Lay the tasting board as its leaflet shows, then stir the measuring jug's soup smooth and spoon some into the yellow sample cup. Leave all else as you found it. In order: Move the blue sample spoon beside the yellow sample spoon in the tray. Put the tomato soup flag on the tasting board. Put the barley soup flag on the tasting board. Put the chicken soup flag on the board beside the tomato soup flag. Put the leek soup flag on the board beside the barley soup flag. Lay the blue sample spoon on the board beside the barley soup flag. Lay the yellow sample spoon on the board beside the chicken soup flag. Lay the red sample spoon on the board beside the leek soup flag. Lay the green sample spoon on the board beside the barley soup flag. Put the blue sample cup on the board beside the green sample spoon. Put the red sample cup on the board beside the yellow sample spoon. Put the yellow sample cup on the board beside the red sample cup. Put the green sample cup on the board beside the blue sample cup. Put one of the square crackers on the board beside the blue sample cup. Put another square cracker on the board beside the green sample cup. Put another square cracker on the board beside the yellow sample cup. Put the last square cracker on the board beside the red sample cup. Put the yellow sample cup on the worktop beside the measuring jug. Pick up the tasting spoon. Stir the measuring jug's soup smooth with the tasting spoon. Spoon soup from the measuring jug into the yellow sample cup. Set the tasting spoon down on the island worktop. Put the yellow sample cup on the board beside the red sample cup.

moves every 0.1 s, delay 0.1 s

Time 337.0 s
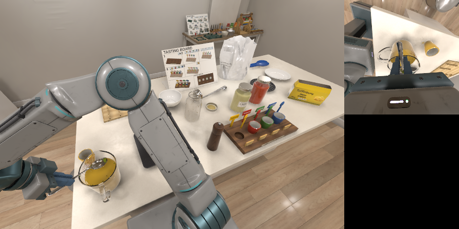C544 R416622300528592528428500570009e476540316 E476544

R500500500
hold
hold
hold
hold
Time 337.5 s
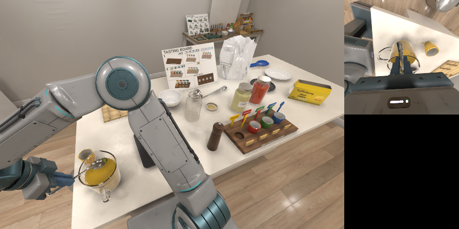C544 R416622300528592528428500570009e476540316 E476544

hold
hold
hold
hold
hold
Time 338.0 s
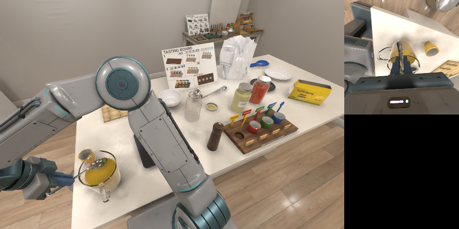C544 R416622300528592528428500570009e476540316 E476544

hold
R504508504499499500500
R507516507496499502500
R507513507489500509500
R506506505483500516500
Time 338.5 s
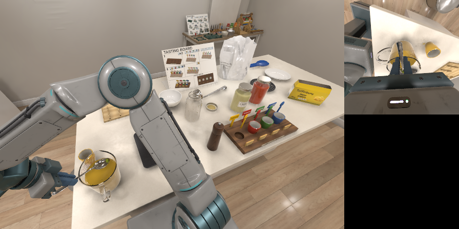C544 R418626301526593526428501569009e478540318 E476544

R508502507480500520500e554492523
R509502509480500519500e555499527
R506501507487500512500
R501500502497500503500
R497499496509500490500e475501492
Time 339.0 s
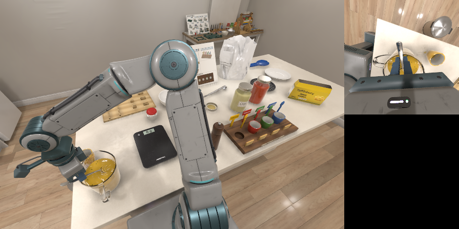C544 R421628304498600496427501569009e501537329 E476544

R495498495519500481500e450503480
R494497495525500477500e439508473
R495498495527500475500
R496500496527500474500
R497499497522500479500
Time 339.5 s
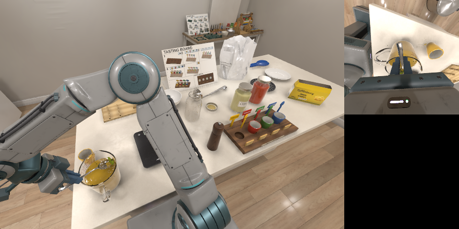C544 R419627302533589532428502569009e470543316 E476544

R499495498514500487500
R500492498
R497493496
R489495500500499500500
R481498509500498500500e492505497
